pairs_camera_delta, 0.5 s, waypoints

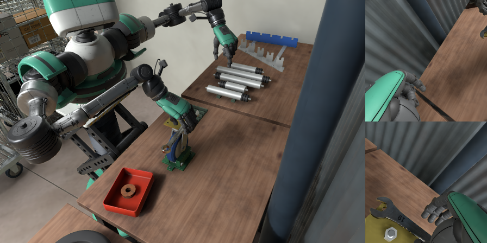R 1 7 881, 11 70 71, 92 21 -34, 38, tips 15 20 124, 21 73 126, 4 73 125, -13 74 122, -28 76 109. L 164 -248 1068, 5 76 64, -51 -53 67, 48, tips 15 -4 123, 15 -90 124, 6 -44 74, -10 -40 66, -22 -39 59. Base. Camera 772, -6 -76 -64

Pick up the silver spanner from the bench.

R: position x=+0 y=+0 z=+0 rotation rx=+0.0 ry=+0.0 rz=-0.1 grip=-1 thumb thumb_x=+0 thumb_y=+1 thumb_z=+0 index index_x=+0 index_y=+0 index_z=+0 middle middle_x=+0 middle_y=+1 middle_z=+0 ring ring_x=+0 ring_y=+0 ring_z=+0 little little_x=+0 little_y=+0 little_z=+0 | L: position x=+11 y=-16 z=+14 rotation rx=+0.6 ry=+1.3 rz=+1.2 grip=-1 thumb thumb_x=+0 thumb_y=+0 thumb_z=+0 index index_x=+0 index_y=+0 index_z=+0 middle middle_x=+0 middle_y=+0 middle_z=-1 ring ring_x=+0 ring_y=+0 ring_z=+0 little little_x=+0 little_y=+0 little_z=+0 | base forward=+0 left=+0 turn_left=+0.0
